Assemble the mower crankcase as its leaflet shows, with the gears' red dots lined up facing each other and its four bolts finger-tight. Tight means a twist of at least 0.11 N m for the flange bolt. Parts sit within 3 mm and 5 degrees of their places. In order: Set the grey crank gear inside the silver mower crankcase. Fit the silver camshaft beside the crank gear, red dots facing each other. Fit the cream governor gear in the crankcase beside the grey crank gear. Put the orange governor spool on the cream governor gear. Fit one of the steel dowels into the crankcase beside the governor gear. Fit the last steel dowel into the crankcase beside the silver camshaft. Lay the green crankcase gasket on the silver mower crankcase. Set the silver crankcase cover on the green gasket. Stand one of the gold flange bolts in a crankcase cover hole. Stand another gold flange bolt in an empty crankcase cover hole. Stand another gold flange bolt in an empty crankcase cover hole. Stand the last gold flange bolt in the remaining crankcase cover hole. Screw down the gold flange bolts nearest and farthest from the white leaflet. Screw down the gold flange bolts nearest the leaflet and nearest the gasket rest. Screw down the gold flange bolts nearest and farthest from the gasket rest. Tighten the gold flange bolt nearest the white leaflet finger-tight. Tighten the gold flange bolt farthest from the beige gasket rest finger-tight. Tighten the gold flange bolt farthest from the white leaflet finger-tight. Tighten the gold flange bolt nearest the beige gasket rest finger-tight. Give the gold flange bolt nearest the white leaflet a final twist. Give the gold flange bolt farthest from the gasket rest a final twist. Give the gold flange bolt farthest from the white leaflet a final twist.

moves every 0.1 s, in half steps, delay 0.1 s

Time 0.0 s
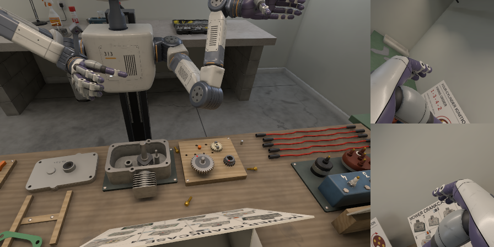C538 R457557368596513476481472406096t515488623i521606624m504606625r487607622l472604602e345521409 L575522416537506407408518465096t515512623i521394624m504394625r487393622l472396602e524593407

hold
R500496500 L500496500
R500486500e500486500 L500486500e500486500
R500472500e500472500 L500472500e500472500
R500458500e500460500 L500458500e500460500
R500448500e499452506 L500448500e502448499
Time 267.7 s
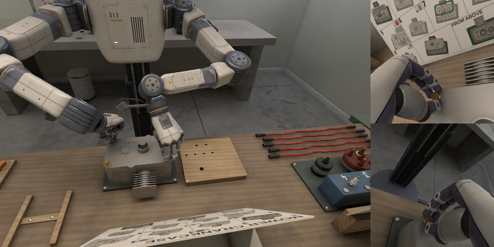C538 R440620376501600505514495599000t515540623i524554625m505555624r490540563l479539557e372553384 L490620359503600496447505584003t516462624i524444625m506445625r490460565l479461559e549572422

R500510503500518500500r500500497 L502506499500518500500
R500508503500530500500t501505498l501501498 L503506498500530500500t500494498i499502499r500500497l501499497
R498508504501556502500r500500497l500500498e447500515 L503506498500556500500r500500497e549478532
R498508504501582502500l500500498e422498525 L505506497500582500500l500500498
R498508504502596499500t502506499r500501497l500500498e411498533 L506506498500596500500r500500497l500500498
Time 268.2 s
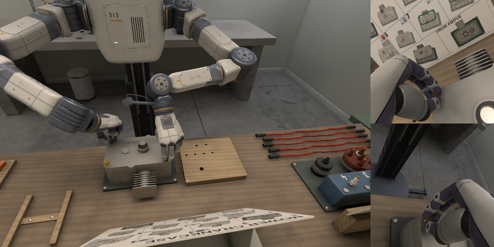C538 R440620376502600504550495587000t513540623i523552624m505554623r490540559l479540554e361553387 L490621359501600495482505598000t517459622i523446624m506448623r491460561l479460554e558568428

R498508504502598499500l500501498e408494540 L505506497500600500500l500500498
R501508504502592499500t503507498m501499500r500501498e423488537 L505506497500594500500r499499497l500499498
R502508503502586499500t503506498e434480534 L503506493501586502500i500501500l500499498
R503508505500578500500t502503499i499501500m501501500r499501499l500501499e452474526 L503506493501576502500e512456499
R504508502500568500500t501502500m500502501r499501500l501500500e472460515 L501506492500568503500r500499499l500499499
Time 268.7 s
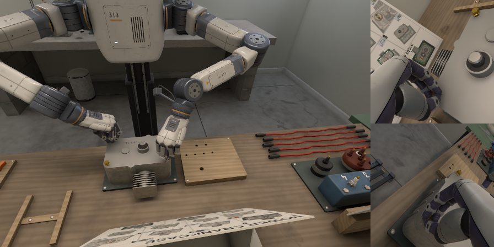C538 R439621376504600501596496527000t516541623i523552624m506553623r490542557l478541552e343548395 L491621360498600497556504583000t516457622i523448624m506449623r490459557l478459551e567557434

R506506501500560497500t500501500i500502501r500501501l501500501e483452507 L501506492498560501500
R504506499500558497500t500504499i500499500m500500501 L500506493498558501500t499499500i500499500m500499500r500498499
R503508498500554500500i500499500e503450498 L499506491500552500500
R503508498500548500500t500503499i500499500e502476499 L497506492500550500500e482506481
R504506499502546499500t499501500i500501500m501501500e493516507 L497506492500548500500t500498499i499500500e479512481
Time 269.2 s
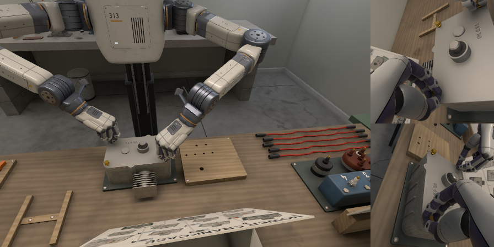C538 R439621377504600498598496479000t516541623i524552624m505554624r490542558l478541553e342537396 L491621359496600498588505547000t516459623i524447624m506448623r490457556l478458551e565556431

R502506499502548499500t499500500r499499501l501500501 L498506494498548501500t500495499i499501500m500501500e479516481
R503508498500560500500i500502501r500499502l500499502 L498506494500560500500i499502500
R502508499500576500500t499500501m500501501r500499503l500499503 L498506497500576500500
R503506498500590500500t500502500i499501500m500499500e515572494 L496506498500588500500i499502500m501499500
R502508496500598500500t500504499i499499499l501500500 L495508496502596499500t500498500i500501500
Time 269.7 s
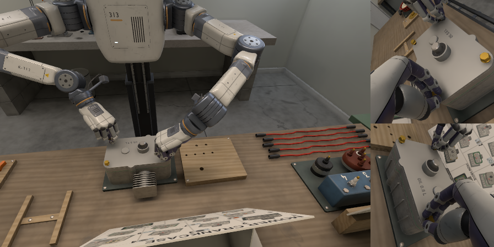C538 R440620378503600497571495429001t516539624i524555625m506557625r490541561l478540555e340552398 L492621359495600500600505492000t516458623i523447625m505449623r490457556l478458551e556560422

R504508495500600500500t500502499i500500499e569560466 L497506495502600499500t499500500m501498501r500500501l501500501e405500430
R500506497500600500500m500499500e587554464 L498506497502602499500t499500500i500501500r500501502l501501502
R500508497498600501500i500500501l500500501 L495506496500602500500t499501500m500499501r500501503l501501503
R502508496500600503500t499504499i499499500m500498499l500500501 L494508499502600499500i500499500r500501504l501501503
R500508497501582502500t499506498i499497499r500501498l500500499e585546482 L497506500502580499500t499500500r500501504l501501503
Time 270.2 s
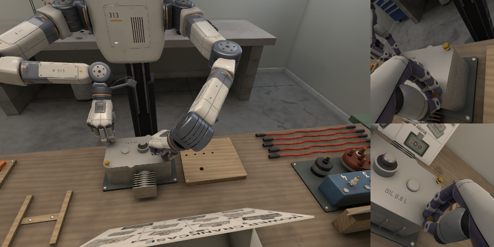C538 R441620377500600494492494400000t516540623i524554625m506556625r490541561l478540556e360566390 L491620358496600503558505419000t515461623i524446625m506447624r490459559l478460554e530559407

R499508498501544502500t499504499i499498499 L500506500502542499500
Rt499502500m500499500 L502506499500514497500i500499500m500497500r500500502l500501502
Rt499500500i500502500 Lr500500502
Rt499501500i500501501r499500501 Lt500499500l500500502
Rt499499500i500502500l501500501 Lt500498500i499500500
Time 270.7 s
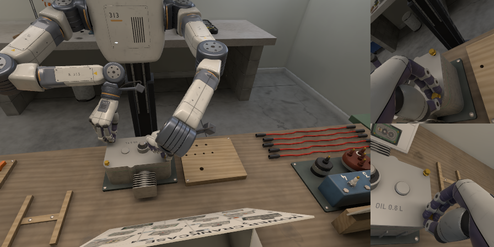C538 R441620378499600494473494404000t516541623i524554624m505554624r490542559l478540554e366568389 L491620358498600504541505409003t515463624i524444625m506444625r491459563l478461557e524558405

R498504494t499498501i500503501m501503501r500499502l501500502 L502506499t501500500i499499500m501499500l501500501
R498502494t499494501i500506501m501506501r500499504l501499504 L500502500t500504500i500496500m501496500r500500502l501500501
R498500494t500492501i500508501m501508501r500499505l501499504 L500500500t500506500i500494500m501494500l501500502
R498498494501500502500t500493500r500499504l501499504 L500498497
R500498497501494502500 L502498499500494500500m500496501
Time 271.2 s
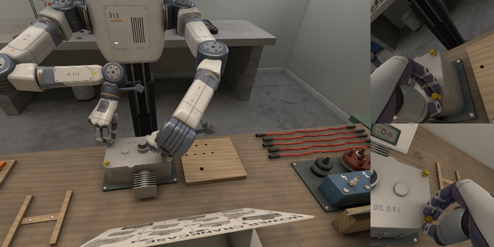C538 R440620377499600495473495404014t515533624i524562626m506562625r490540565l479539559e366568389 L491620358498600505542505409014t515468624i524439625m507439625r491459566l479461560e525558405

R501498502500482500500r500500501l500500501 L500496500500482500500e516496506
R500500503500452500500 L501498502500452500500
R497500502500420500500 L503500500500420500500e585508538
R496500501500400500500 L504502502498400501500
R498500501500396500500e400446538 L502500503498396501500e615504563
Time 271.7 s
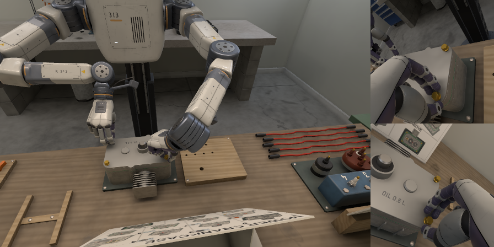C538 R440620377500600495513495401017t515531624i524563626m506563625r490540566l479539560e358563391 L491620358497600504574505432016t515468624i524438625m506437625r491459566l479461560e534559408

R498500501500396500500 L502498503498396501500
R497498500502398499500 L502498503500398503500
R497498500502406499500e458438520 L500498503500406503500
R499498498500418497500 L498498501500418503500e558482552
R499500498500426497500 L498498501498428501500
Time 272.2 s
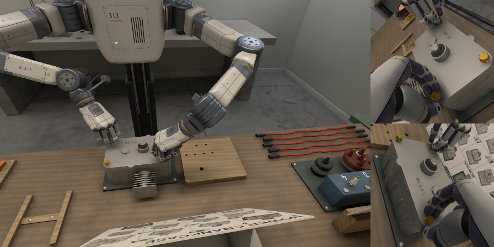C538 R440620377503600497587496451017t515531624i524563626m506563625r490540566l479539560e339546398 L491620358496600500598504518016t515469624i524438625m506437625r491459566l479461560e561558427

R498498497502438496500e525416483 L500500500498438501500e533462526
R499498496500452497500 L498500501498450501500
R500498493500458500500e521468488 L500500500500456500500
R500500497500458500500e499524498 L498500501500456500500
R500500500500452500500e489566505 L498500501500452500500e507488507
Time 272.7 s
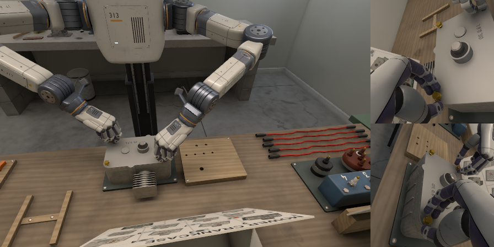C538 R440620376505600499600495494017t515531624i524563626m506563625r490540566l479539560e343536395 L491620358497600497580505560016t515469624i524438625m506437625r491459566l479461560e566550431

R497502500500444500500e493584505 L497500502500446500500e511518516
R499500498502438499500e509578499 L497502502500440500500e504554517
R502498499502432499500 L500502500500434500500e497574517
R503500498500418500500 L502502499500418500500
R503502498500404500500 L500500497500404500500
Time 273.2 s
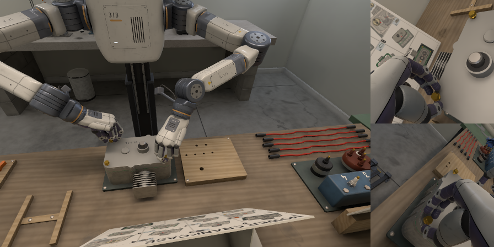C538 R440620376505600502588495548017t515531624i524563626m506563625r490540566l479539560e347551393 L491620359498600496537504593016t515468624i524438625m506437625r491459566l479461560e566561434

R503502498500396500500e592516457 L496498498497396500500
R500502497500396500500 L496500498499396498500
R500500497498396501500e601496463 L496500498499394498500
R502502499498408501500 L497502500500406497500e423524442
R502502499500444503500 L498502501500444497500
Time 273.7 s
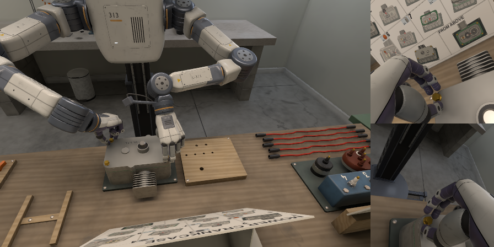C538 R440620376502600506519494598017t515531624i524563626m506563625r490540566l479539560e369554384 L490620358502600495451505587016t515469624i524438625m506437625r491459566l479461560e551571423

R499504498 L500502500
R499508498 L500508500502496499500
R500510500 L498510501
hold
hold
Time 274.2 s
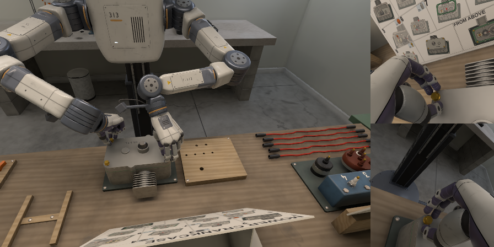C538 R440620376501600505510495599017t515531624i524563626m506563625r490540566l478539560e373554384 L490620359503600495443505582016t515468624i524438625m506437625r491459566l479461560e548572421

R499508498500500500500
hold
Rt500501501i500497500m500497500 Lt500499501i500502500m500503500
Rt500504501i500494500m500495500 Lt500497501i500504500m500505500
R500508500501502502500t500504500m500495500 L503508498500502500500t500496500i500504500m500505500
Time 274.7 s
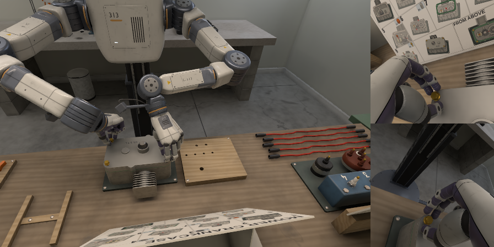C538 R440620376501600505510495599014t515532625i524560626m506560625r490540566l478539560e372553384 L490620359503600496443505582014t515468625i524439625m506439626r491459566l479461560e548572421

Ri499498500m500499500 Li500502500m500502500
R500510497502504499500t500506498i499497499m500497499r500500499l501500499 L502508496502504499500t500495499i499502500m500503499l500500499
R500508497502504499500t501509497i499495498m500496498r500500497l501500497 L500508497500504497500t501500500i499500500m500501500
R499508498502504499500t501510497i499494498m500495498 L500508497499504498500t500496499i499503499m500503499
R500508500500506500500r500500497 L502508499500506500500t501492498i499505498m500504498r499500497l500500497
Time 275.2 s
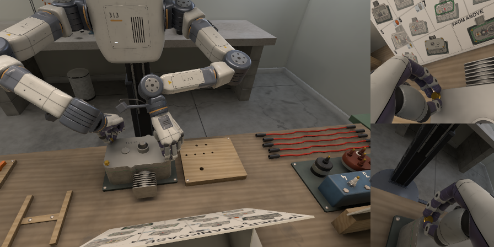C538 R440620376501600505512495599003t515538623i524556625m506556624r490540564l479539558e372554384 L490620359503600496445505583008t515464624i523441626m506442625r491459566l479461559e549571421

R500508500501508502500r500500497l501501497 L502506499500510500500m500505498
R501508502501516502500r500500497 L502506499500516500500t501493498r500500497l501500497
R501506502502524499500r500500497 L502506499500524500500r500500497l501499498
R500506503500548500500r500500497l500500498 L503506498502548499500i500502500l501499498e539480524
R498506501500576500500l500500498e424498524 L503506498502576499500r500500497l500499498
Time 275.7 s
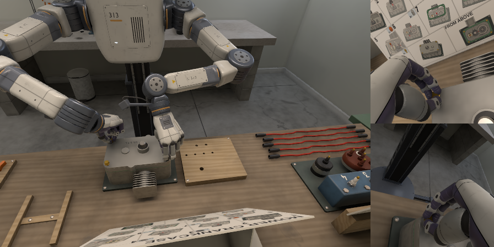C538 R440621376502600505531495595000t516540622i523553624m506553623r490540559l479540554e367554385 L490621359502600495463505593000t516460623i523445624m506447623r490459561l479460555e554570424

R497506502500594500500r500501498l500500498 L505506497500594500500r500500497l500500498
R498506504502600499500l500501498 L504506499500600500500t499495499l500500498
R501506504502594499500r499501498e417490539 L505506497500594500500r500499497l500499498e544458535
R501506502502588499500 L504506495501588502500i499502500l500499498
R501506502500580500500r499501499l500501499 L503506493500580503500t499496499m500501500e518446505
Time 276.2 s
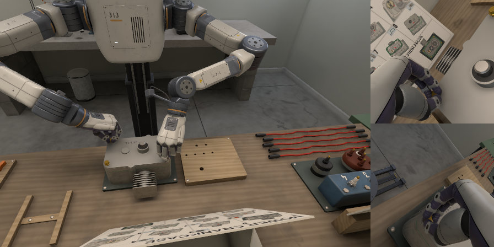C538 R439621376504600502590496543000t515540622i523553624m506553623r490541557l478541552e346552394 L491621359499600496541504591000t517459623i523447624m506448623r490459557l478459552e566559433

R503506500499572498500r500502499e461462520 L501506494500570503500t499497499m500499500r499499499
R503506500500564497500 L501506494498562501500t500498500m500500501
R503506500500560497500e489454505 L500506493500560500500t499500500i500499500m500499501r500499500
R503506500502556499500e502454499 L500506493500556500500t499501500i500498500m500497501r500500502l501501501
R503506500500552500500t500504499 L500506493500554500500t499501500i500499500m501499500r500500503l501501503e484512484
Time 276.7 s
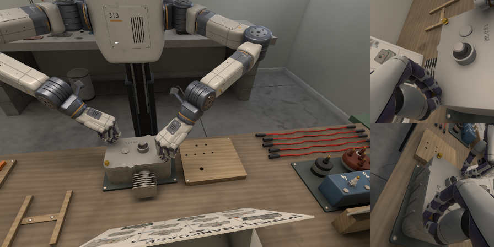C538 R439621377505600499599495489000t516541622i523553624m506554623r490543556l478542551e341541397 L491620359496600498583504555000t516460623i523446625m506448624r490458557l478459552e566554431

R503506500500550500500 L501506494498552501500i500498501m501497501r500501504l501501503
R504506499500552500500 L498508494500552500500t500497500i500501500m501500500l501501503
R503506500500564500500 L499508496500562500500t501492498i499503499m500501499r500500501l501500500
R504506499500578500500 L498508497502578499500t501493499r500499498l501499498e449520455
R505506497499592498500 L499508496503592500500t500496499i499502499e430518442
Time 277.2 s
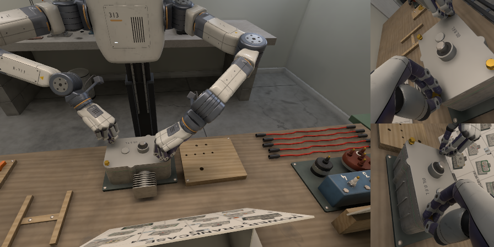C538 R439621377503600497580496441000t516542622i523553624m506555624r490543556l478542551e339550399 L491620359495600499600505506000t516459623i524445625m506447624r490458560l478460554e559559425

R505506497499598498500 L497508495503598500500t499499500m500501501e414510433
R505506497499602498500 L495508496502600499500t499501500l500500501e403500428
R504504495499600498500 L495508496502600499500i500499500m501499501r500501501
R504504495498600501500e600554464 L496506498502600499500t499500500i500498501m501497500r500501502l501501502
R504506495498602501500 L496506498502602499500t499500500r500501503l501501502
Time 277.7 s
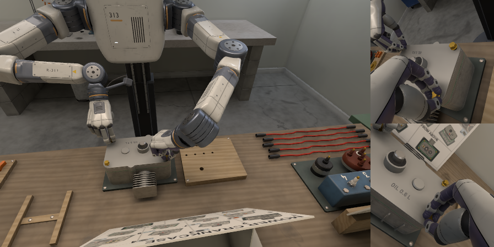C538 R440621377501600495508495400000t515541622i523553624m506554624r490543556l478542551e355565392 L491620358495600503570505429000t516461624i524445624m506447624r490459560l478459554e535559409

R502506496500578503500 L497506500500578497500r500501503l501501502
R502506496501540502500 L500508500500540497500t500498500i500501500
Lt500495499i499503499m500501500r499500500
R499504496498502501500 Lt500493498m500502499r499499498l500499498
Lt500495498i499503499m500504499r500500497
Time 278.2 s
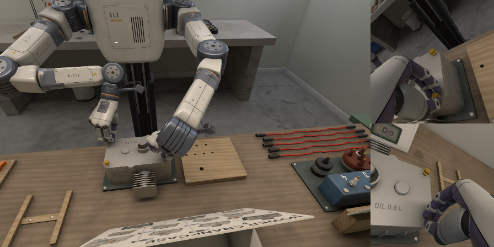C538 R440621377498600495473495404000t516542622i523554624m506553623r490543556l478542551e366571390 L491620358497600504542505409000t515461624i523445625m506445624r490459562l479460556e525558405

Lt500497499i500501500m500502500r500499498
Rt500502500i500499500m500501500 Lt500499500
R499502496t500499500i500501500m500502500r500499502l501499502 L499504498t500501501i500498501m500497501r500500501l501500501
R499500496t500495501i500505500m500506501r500499503l501499503 L500502500t500506501i500494501m500493501r500501504l501501504
R499498496t500494501i500506500m500507501r500498504l501499503 L500500500t500508501i500492500m500491501r500501506l500501505
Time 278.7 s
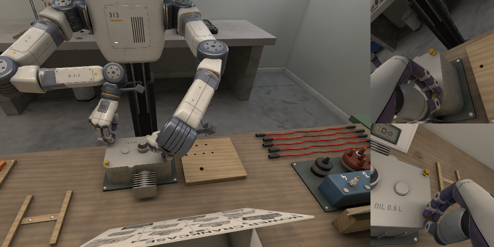C538 R440621377498600495473494404000t516540622i524555625m506554623r490542557l478541552e366571390 L491620358498600504542505409001t515462624i524445625m506446625r490459560l478460555e525558405

R500496497500498500500t500495501r500499504l500499503 L502498499m500493501l500501504
R502496499500494500500t500496501i500504501m500504501r500499504l500499504e495488496 L500496500500494500500m500496500
R501498502500480500500t499496501r500499504l500499504e480482499 L500496500500480500500
R498500501500448500500l501499503 L500498500500448500500
R498500501500416500500r500500502l501500502 L503500500500418500500e588504538
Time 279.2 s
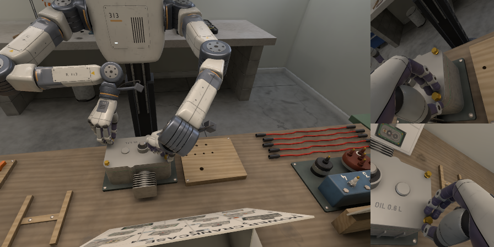C538 R440620377499600495489495401015t515532624i524562625m506562625r490540564l478539558e362567390 L491620358497600504556505417017t515469625i524437625m506437625r490460566l478461559e530558406

R497498500500400500500t500499500r500500502 L504500502500400500500
R498498501502396499500l500500501e402442537 L502498503500396500500
R497500502502394499500 L502498503500394503500
R497500500500398497500r500500501 L500498503500398503500e593492569
R497500500500406497500 L500500503498404501500
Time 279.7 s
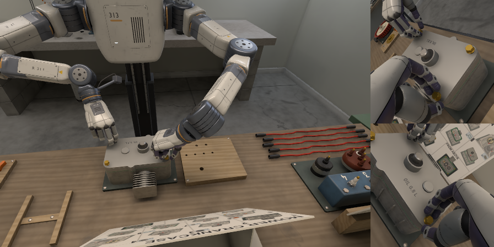C538 R440620377502600496570496429016t515531624i524562625m506562625r490540566l479539559e340554398 L491620358496600501599504491017t516469625i524437625m506437625r490460566l478461559e555559422

R499498498500414497500e490426500 L500500503498414501500
R498498497500424497500e512412486 L500500503497426502500e545470539
R498498494500438497500 L500498500498438501500
R500498493502450499500e526452484 L500498500498446501500
R501500494500454500500e507506493 L498502501500452500500e514466510
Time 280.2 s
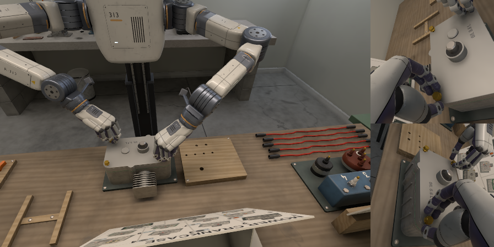C538 R440620377505600499598495482016t515531624i524562625m506562625r490540566l479539559e342536396 L491620358496600497586504550017t516469625i524437625m506437625r490460566l478461559e565552430

R500500497500450500500e494546502 L498500501500452500500
R497500500500444500500e495572503 L498498501500446500500e506498508
R500500500502440499500e509578499 L497502502501442502500e507544517
R502500499502438499500 L498502501500438503500e505568521
R503500498500426500500 L500502500500424500500e489576508
